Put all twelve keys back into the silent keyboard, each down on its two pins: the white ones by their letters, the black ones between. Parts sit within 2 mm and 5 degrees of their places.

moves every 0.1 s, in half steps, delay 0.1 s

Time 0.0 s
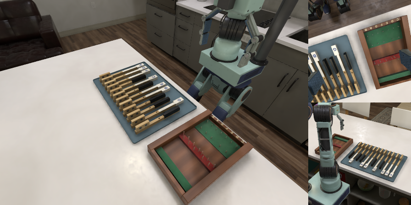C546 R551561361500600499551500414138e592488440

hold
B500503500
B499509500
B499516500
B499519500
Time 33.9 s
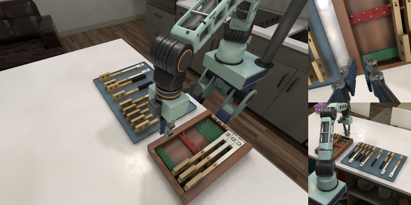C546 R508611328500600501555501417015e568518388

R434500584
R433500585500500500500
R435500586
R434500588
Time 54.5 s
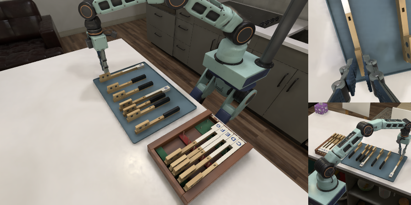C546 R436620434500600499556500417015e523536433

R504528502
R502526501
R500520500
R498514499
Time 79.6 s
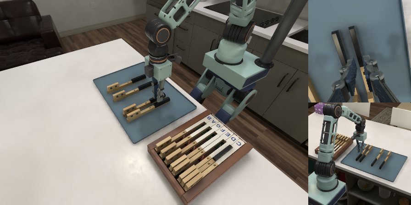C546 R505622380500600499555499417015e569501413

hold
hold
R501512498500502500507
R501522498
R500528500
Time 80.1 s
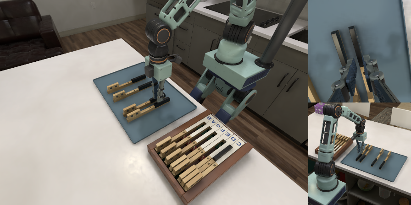C546 R505623380500600499555499416015e569501413

R500526500
R500520500
R500514500
hold
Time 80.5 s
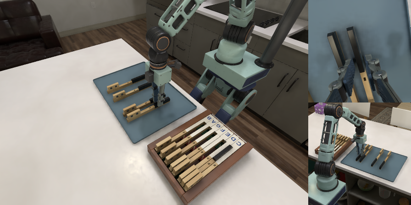C546 R505628380500600500555499416022e566503411

hold
hold
R500500500500500500478
hold
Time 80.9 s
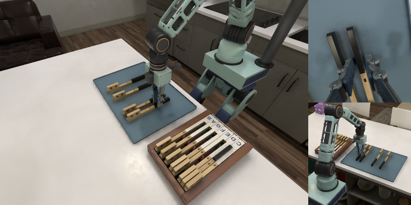C546 R505629380500600499555499416022e566503411

hold
hold
hold
hold
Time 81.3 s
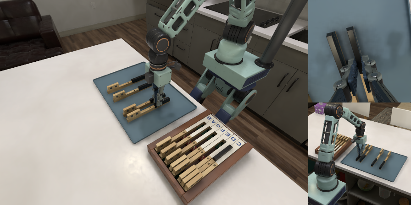C546 R505629380500600500555499416010e566503411

R500486500
R500464500
R504438493
R513418482
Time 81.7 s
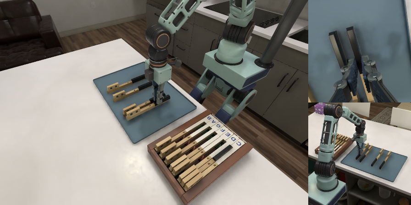C546 R505624380500600500555499416010e567502412

R527418464
R542438443
R552462425
R559480417
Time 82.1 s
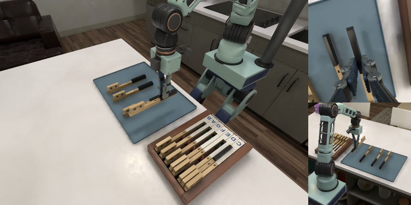C546 R512608371500600500555500416010e575497415

R561492417
R561498417e522506469
R562500415
R562500415
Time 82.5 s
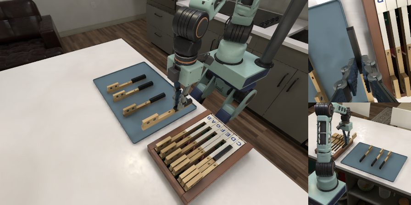C546 R526607352500600500555500416010e580498410

R559500416
R560500414
R559504417
R555506425
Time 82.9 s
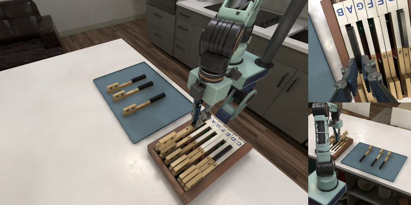C546 R539607333501600500555500416010e584501402

R549506433
R541510444
R529512463
R515514478
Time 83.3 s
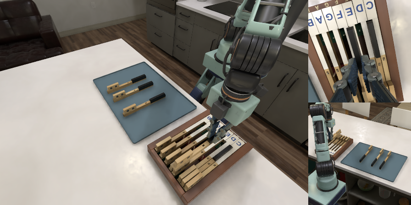C546 R549609320501600500555500416010e586506393

R505510489
R502506496499500502500
R502500501
hold
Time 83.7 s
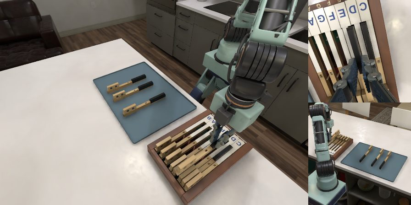C546 R551611318500600499555500416010e587507391

hold
R499504502
R499508502
R500516500
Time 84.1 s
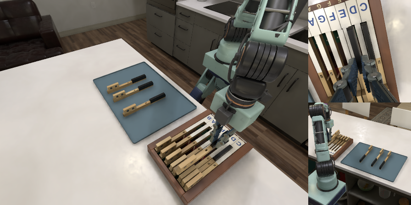C546 R551611318500600499555500416010e587507392

R500522500
R500526500
R500526500498500499500
R500524500
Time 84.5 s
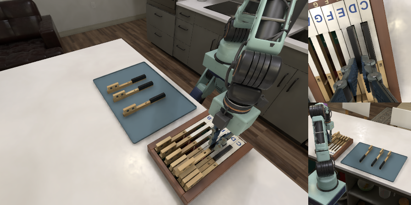C546 R551616318500600499555499416010e586508390

R500522500
R500518500
R502516501
R500512500
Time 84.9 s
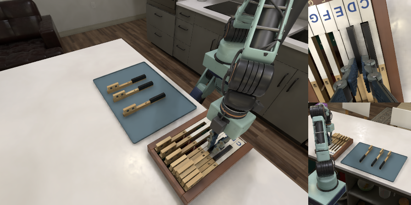C546 R551621318500600499555499416010e585510389

R500508500
R500504500
hold
hold
R500500500500500500510
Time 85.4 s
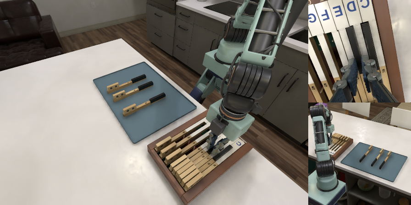C546 R551622318500600499555499416010e585510388

R500500500500500500505
hold
hold
R499496502
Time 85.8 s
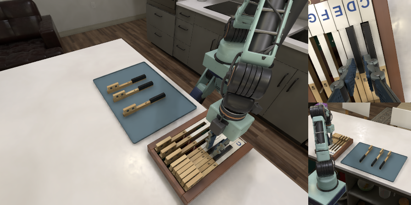C546 R551622318500600499555499416015e585510388

R497476505
R491456513
R472454540
R450466569
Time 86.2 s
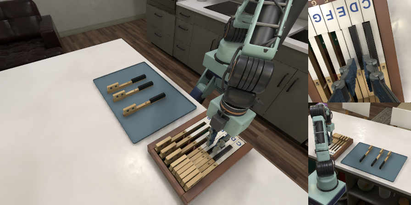C546 R550617319500600499555499416015e586508391

R439480583
R437492587
R438498585
R435500586e489486532
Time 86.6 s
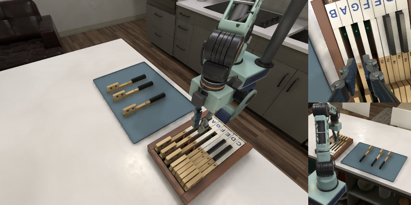C546 R538612336500600498555498416015e582502401

R437500587
R437500587
R437500587502500501500
R437500587
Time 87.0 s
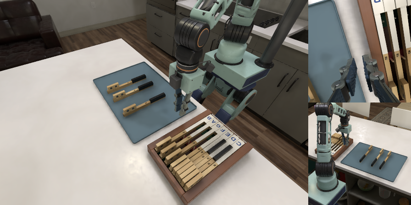C546 R524612355500600498555498416015e579499409

R439502583
R438504585
R442512581
R448520575
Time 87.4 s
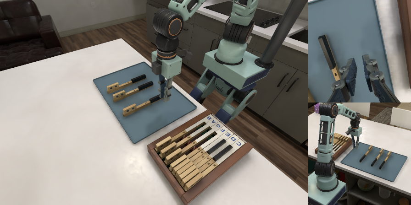C546 R510613374500600499555499416015e574498415

R459530556
R470534539502500501500
R486530520
R494522508
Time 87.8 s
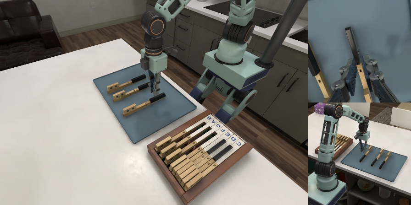C546 R501619387501600499555499416015e568500416

R499512502
hold
hold
hold
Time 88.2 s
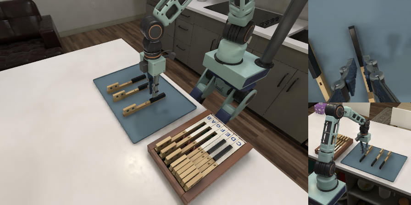C546 R500622388500600500555500416015e566501415

R501510498500500500507
R501522498
R502528501
R502526501
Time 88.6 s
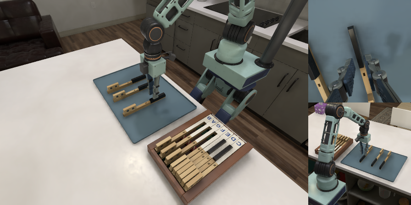C546 R500624388500600500555500416022e565502415

R500520500
R498514499
R498506499
hold
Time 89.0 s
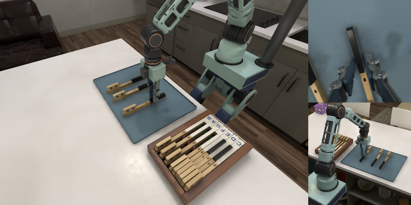C546 R500629388500600500555500416022e563503413

hold
R500500500500500500478
hold
hold
hold
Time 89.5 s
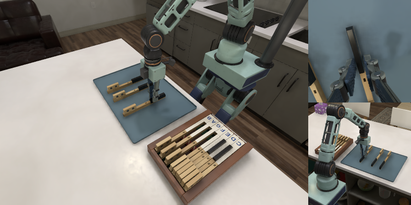C546 R500629388500600500555500416013e563503413

hold
hold
R500496500
R500476500
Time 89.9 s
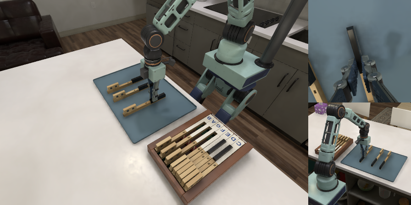C546 R500629388500600500555500416010e563503413

R501452498
R508426488
R519416476
R534426454
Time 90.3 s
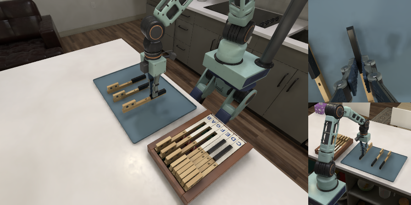C546 R501620387500600499555499416010e568500416

R548448434
R556470423
R560484418
R561496417
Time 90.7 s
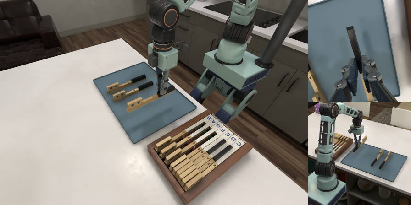C546 R510607374500600500555500416010e576497417

R562500415
R561500417e522506469
R561500417
R561500417
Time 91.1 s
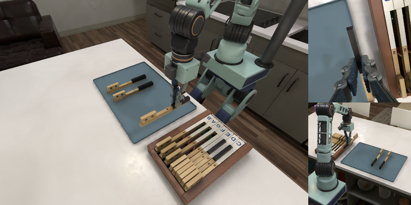C546 R524606356500600500555500416010e580497411

R559502417
R557504421
R553506428
R543508441
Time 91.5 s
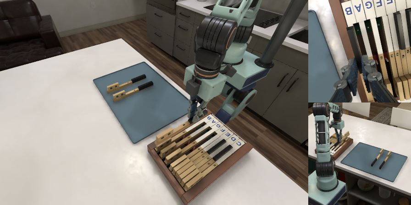C546 R537607338500600500555500416010e583501403

R533510456
R520514472
R512512484
R505508494
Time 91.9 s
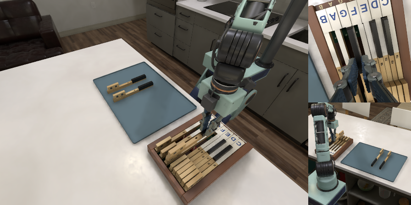C546 R545609327500600500555500416010e585504397

R501502498499500502500
hold
hold
hold
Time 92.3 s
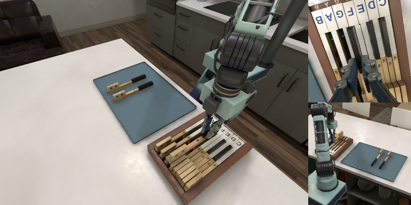C546 R545610327500600500555500416010e585504396

R497500501
R496502500498500499500
R496506500
R500510500
R502516501
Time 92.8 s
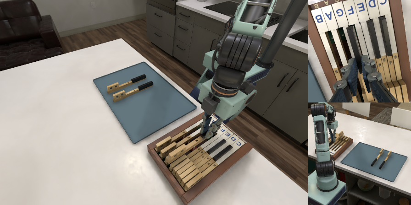C546 R545611327500600499555499416010e585504396

R502522501
R500524500
R500526500
R500524500
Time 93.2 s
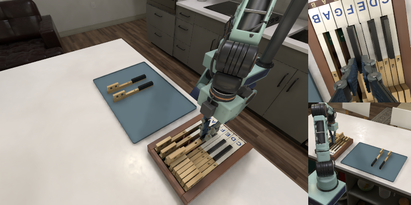C546 R545615327500600499555499416010e584505395

R500522500
R500518500
R500516500
R500512500
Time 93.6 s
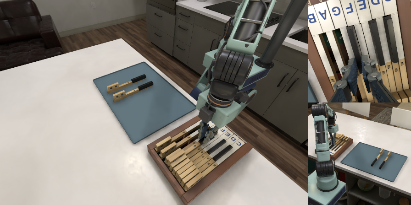C546 R545620327501600499555499416010e583507393

R500508500
R500504500
hold
hold
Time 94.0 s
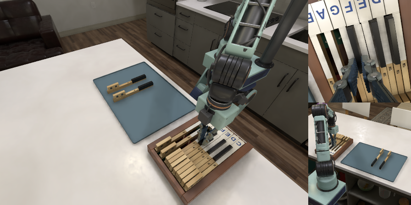C546 R545622327500600499555499416010e583507393

hold
R500500500500500500510
R500500500500500500505
hold
hold
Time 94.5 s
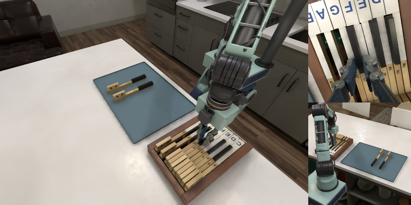C546 R545623327500600499555499416015e583507393

R498486504
R494464508
R480454528
R458458557
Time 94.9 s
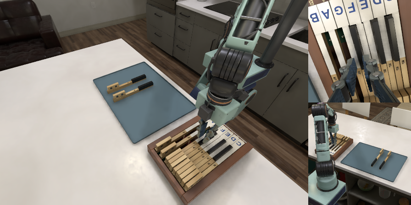C546 R544618328500600499555499416015e583506394

R443472583
R438488590
R434496592
R435500591
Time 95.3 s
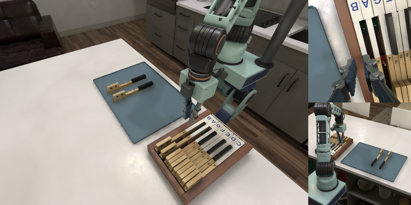C546 R531613346500600498555498416015e581500405

R435500591
R435500591
R436500589
R438500590
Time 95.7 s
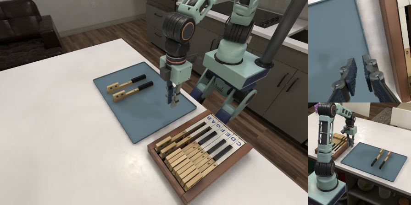C546 R517612366500600498555498416015e577498413

R437500592e480500517
R435500591502500501500
R436502589
R436502589
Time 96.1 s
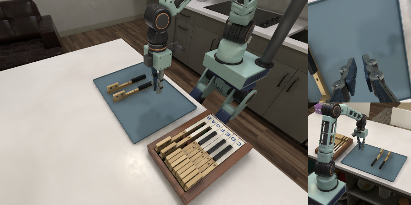C546 R503613386500600499555499416015e572497417

R436506589
R441514584
R449522571
R463532553
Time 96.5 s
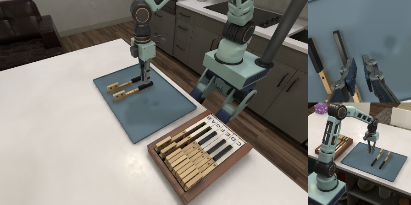C546 R490615405501600499555499416015e564499421

R477534533
R488528514
R496518504
hold
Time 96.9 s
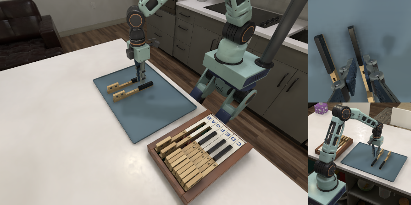C546 R485621411500600499555499416015e558503422

hold
hold
R502512501500500500507
R502524501
R502530501
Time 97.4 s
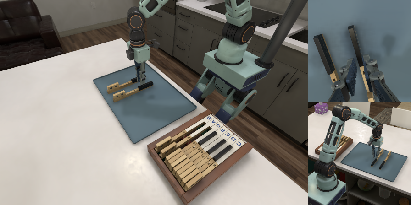C546 R485623411500600499555500416016e557503422

R502526501
R500520500
R500514500
hold
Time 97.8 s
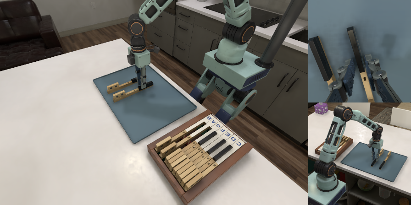C546 R485628411500600499555499416022e555505421

hold
hold
R500500500500500500478
hold
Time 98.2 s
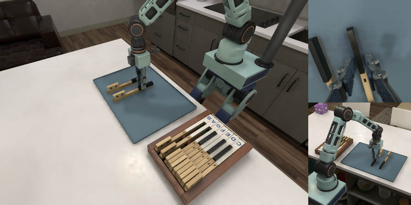C546 R485629411500600499555499416022e554505421

hold
hold
hold
hold
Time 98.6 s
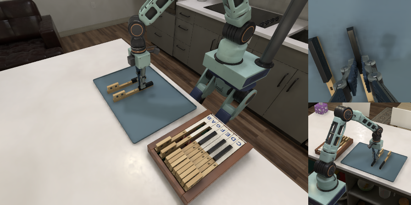C546 R485629411500600499555499416010e554505421

R500486500
R500460500
R504432491
R515414478
